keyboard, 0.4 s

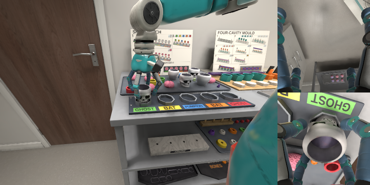R 16 156 303, 0 100 0, -91 0 42, 68, tips 0 -41 123, 41 0 123, 0 41 123, -41 0 123. L -489 -51 -96, 0 100 0, 75 0 66, 126, tips 0 73 123, 73 0 123, 0 -73 123, -73 0 123. Base. Head -41 29. Camera 214, 0 48 88, 100 0 0

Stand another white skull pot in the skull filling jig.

R> d25 r43 w11 z6 thumb 0 -3 0 index 3 0 0 middle 0 3 0 ring -2 0 0
